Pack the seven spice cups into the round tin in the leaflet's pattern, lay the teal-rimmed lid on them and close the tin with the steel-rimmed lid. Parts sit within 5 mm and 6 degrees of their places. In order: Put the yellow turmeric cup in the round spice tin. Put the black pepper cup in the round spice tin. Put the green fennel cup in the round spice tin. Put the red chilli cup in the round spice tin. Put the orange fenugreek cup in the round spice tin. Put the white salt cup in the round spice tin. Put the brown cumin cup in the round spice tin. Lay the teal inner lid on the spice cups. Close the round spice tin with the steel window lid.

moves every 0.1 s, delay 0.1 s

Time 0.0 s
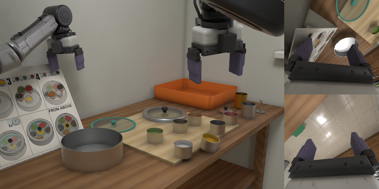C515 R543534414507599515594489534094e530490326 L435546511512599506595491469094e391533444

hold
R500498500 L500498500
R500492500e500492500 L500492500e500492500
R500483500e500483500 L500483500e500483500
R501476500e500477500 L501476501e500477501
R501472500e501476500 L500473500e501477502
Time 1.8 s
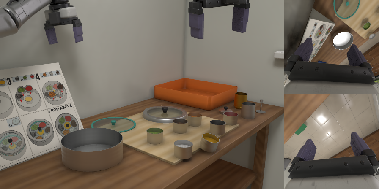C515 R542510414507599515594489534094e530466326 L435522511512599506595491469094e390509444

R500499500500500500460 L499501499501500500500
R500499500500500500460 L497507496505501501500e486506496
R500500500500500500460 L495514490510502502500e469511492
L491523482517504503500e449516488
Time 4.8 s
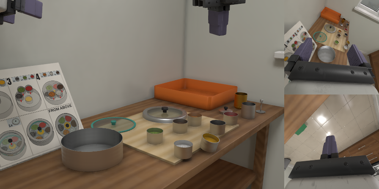C515 R542510414506599515593489534000e530466326 L430499439553527581585488449094e328506385

R481516505505494506500e497505496
R475520506507493507500e497505495
R472522506509492508500e495506494
R466524506510491510500e493509493
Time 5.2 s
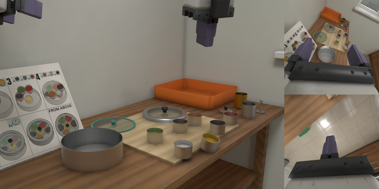C515 R534517417497597523591494541000e528468325 L430499439553527581585488449094e329507385

R461525506511492511500e492510492
R457525505513492512500e492511491
R454524504515493512500e491511489
R452523502516495513500e490511488
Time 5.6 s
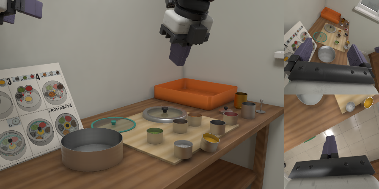C515 R518527419478591536586500552000e525473321 L430499439553527581585488449094e329506385

R450521500516497514500e488511487
R450519498517499514500e487512486
R452516496517502513500e487512485
R454515493516505512500e486511484
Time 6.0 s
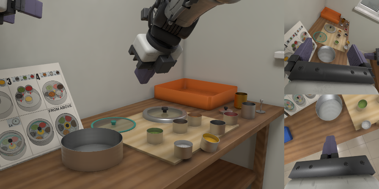C515 R498536419460574554583503556000e521477316 L430499439553527581585488449094e329506385

R458513491516509512500e485510483
R462512488514512511500e485510483
R467512484512514509500e484509482
R471513481510516506500e484508482
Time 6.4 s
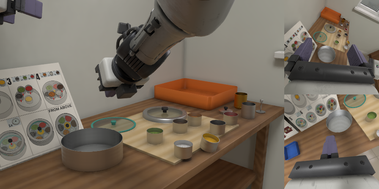C515 R480542416457552573588506547000e515482310 L430499439553527581585488449094e329507385

R476515477506519504500e483507482
R479516473503521503500e483506482
R483517468500521501500e483505481
R486519463497521499500e484504482
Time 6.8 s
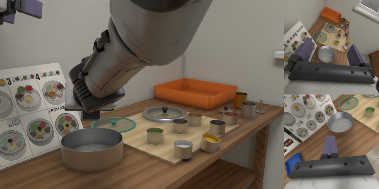C515 R469548406475542587597509523000e508485302 L430499439553527581585488449094e329506385

R488520459494521497500e484503482
R489520455491520495500e484501483
R488520452488518495500e485501484
R489518449486516494500e486500485
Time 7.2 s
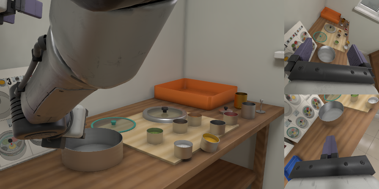C515 R464556389503549587600506493000e501486294 L430499439553527581585488449094e329506385

R489516448484515493500e487500485
R488513448483513493500e488499487
R487510450483511494500e488499488
R489507453484509494500e490498489
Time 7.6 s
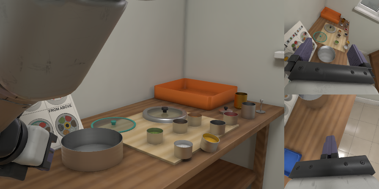C515 R459563367526565571596492472000e496486288 L430499439553527581585488449094e329507385

R490505456485507494500e491498490
R490503460486505495500e492498491
R491501466488504496500e493498493
R493500472490503497500e494499494
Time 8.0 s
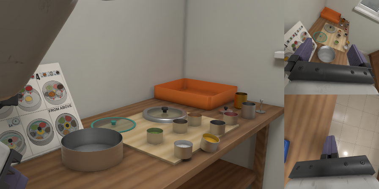C515 R454565348538576552591478465000e492485284 L430499439553527581585488449094e329506385

R494499479492503497500e495500496
R496499485494502498500
R498500493
R500501497498500500500
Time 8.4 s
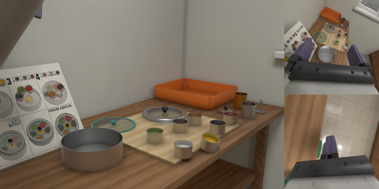C515 R452565338544580541589470465000e490484281 L430499439553527581585488449094e329506385

hold
hold
hold
hold
B501500504
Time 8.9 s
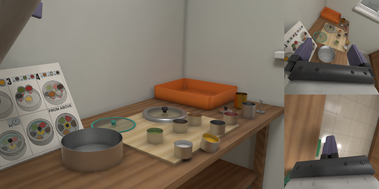C515 R452565337544581539589469466000e490484281 L430499439553527581585488449094e329506385

B504500510
B507500517
B509500524
B512500530
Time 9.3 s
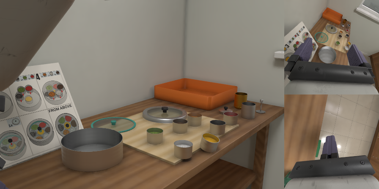C515 R454565341542581541590469469000e493484285 L429499442550527582587488452094e329506384

B515499537
B517498543
B520498549
R499500500 B523498554
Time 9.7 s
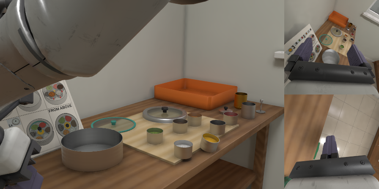C515 R462565352537581545593469479000e506484300 L425499449540527587592487462094e332506381

B527496560
B529493565
B531491569
L500500500 B534490573
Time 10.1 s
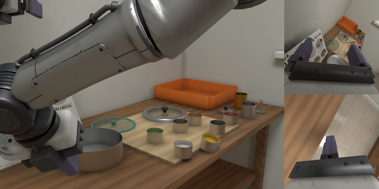C515 R473565372529581551595469496000e524484327 L420499461524527593597487479094e340506377

B536487577
B537484580
B538481583
B538478585
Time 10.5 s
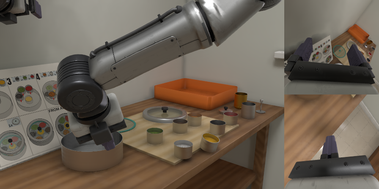C515 R485565399516581556593469518000e545484366 L413499474502528596599487501094e353506374

B538474586
B537472587
B536469588
B533467588
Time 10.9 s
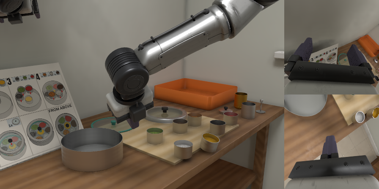C515 R496565429502581559586469541000e561484412 L407499484478527594596487526094e374506372

B530466587
B528465586
B525464584
B521463582
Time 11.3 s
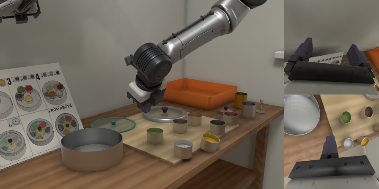C515 R502565459487581557573469561000e570484460 L403499489455527585586488550094e398506373

B518464580
B515466576
B512468572
B509470568
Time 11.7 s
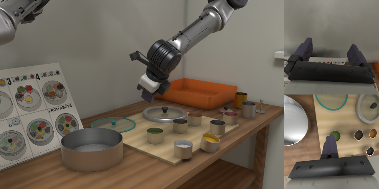C515 R505565484474581553557469576000e570484501 L401499490437527572572487568094e423506377

B507473564
B505475559
B503478553
B502480548
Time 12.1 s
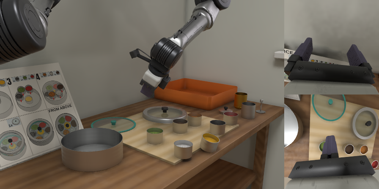C515 R504565500465581547542469585000e564484530 L400499487425527560559488580094e444506381

B502483542
B501486535
B500489529
B499492522
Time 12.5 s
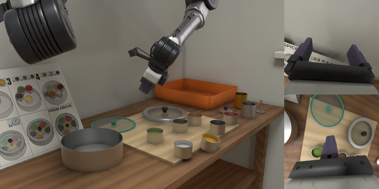C515 R502565509460581543532469590000e558484547 L401499485418527550549487586094e457506384

B500495516
B500497509
hold
hold
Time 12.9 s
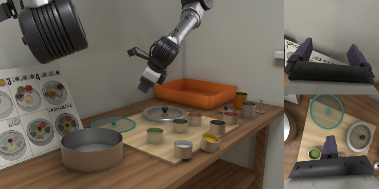C515 R501565512458581541528469591000e554484554 L401499483416527547545488588094e462506386

hold
hold
hold
hold
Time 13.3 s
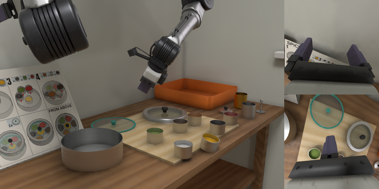C515 R501565512458581541528469591000e554484554 L401499483416527547545488588094e462506386

R507502496498503500500
R515505490495506500500
R526509484493509499500
R532512480491512499500
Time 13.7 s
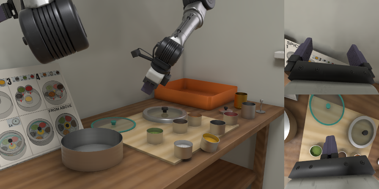C515 R505566509460583539533473590000e556484552 L401499483416527547545488588094e463506386

R537513477489514500500
R538513476489514500500
R539514476489514499500
R540515475488515499500
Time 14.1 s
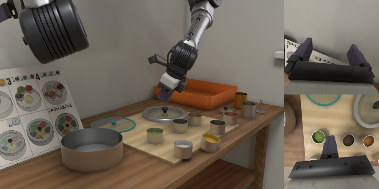C515 R521572500468589534551486585000e560484547 L401499483416527547545488588094e463506386

R542516474488515499500
R543516473489514499500
R542517472489513499500e505503483
R542517472490513499500e504504482
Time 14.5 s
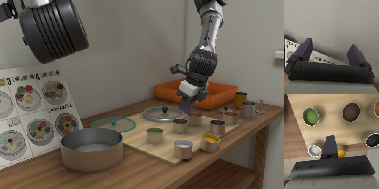C515 R538579489475594524568499574000e564484540 L401499483416527547545488588094e463506386

R542518474490512499500e505505480
R540517475491511499500e505505480
R531513481494508500500
R520509487496506500500
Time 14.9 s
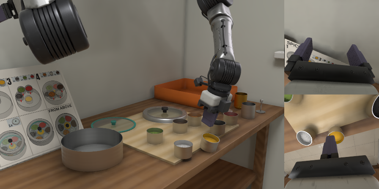C515 R556586478479597516579507561000e566486532 L401499483416527547545488588094e463507386

R510504493
R503501498
hold
hold
R498509503501500499500
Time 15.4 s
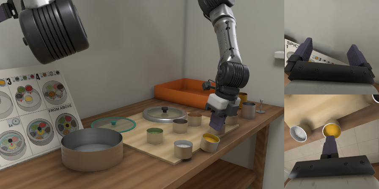C515 R559588476480597514581509558000e567486528 L401499483416527547545488588094e463507386

R496518505501501499500
R494521505501501499500
R496519505501501499519
R497517504
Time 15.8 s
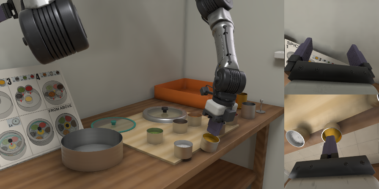C515 R558593477481597515582507557000e565489526 L401499483416527547545488588094e463507386

R497515503
R498508501
hold
hold
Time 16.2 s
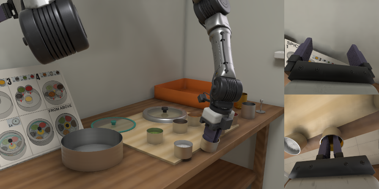C515 R557599478481597516582507557015e562492524 L401499483416527547545488588094e463507386

hold
R500500500
R501499500
R500494500
R500488500500500499500
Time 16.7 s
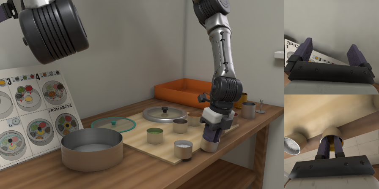C515 R557599478481597516582506557016e562492524 L401499483416527547545488588094e463507386

R501484500497500496500
R502484499495500494500
R501486499495500494500
R501489498495500495500
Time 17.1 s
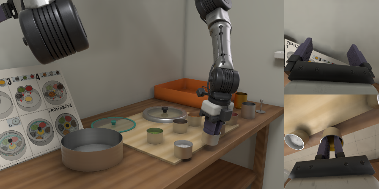C515 R557593478487599512582504556016e564489529 L401499483416527547545488588094e463507386

R500494499
hold
hold
R498490499498499498500
